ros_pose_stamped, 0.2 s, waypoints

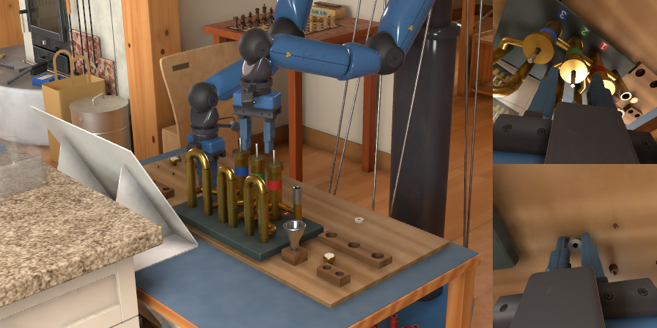R 508 -180 24, -1 0 -100, 4 -100 0, 19. L 547 60 196, 1 -1 -100, -42 91 -1, 43. Base. Camera 1668 1336 829, -60 -71 -37, -75 66 -3
right_pose: {position: {x: 0.5084, y: -0.1796, z: 0.0242}, orientation: {x: 1.000, y: 0.020, z: -0.003, w: 0.002}}
right_gripper: {position: 0.0185}
left_pose: {position: {x: 0.5472, y: 0.0596, z: 0.1960}, orientation: {x: -0.215, y: 0.977, z: -0.004, w: 0.003}}
left_gripper: {position: 0.0432}
base: {forward: 0.0000, left: 0.0000, turn_left: 0.000}

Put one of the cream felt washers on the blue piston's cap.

right_pose: {position: {x: 0.5085, y: -0.1791, z: 0.0251}, orientation: {x: 1.000, y: 0.019, z: 0.000, w: 0.002}}
right_gripper: {position: 0.0140}
left_pose: {position: {x: 0.5066, y: 0.1347, z: 0.2260}, orientation: {x: -0.648, y: 0.761, z: -0.023, w: 0.018}}
left_gripper: {position: 0.0352}
base: {forward: 0.0004, left: 0.0004, turn_left: 0.000}
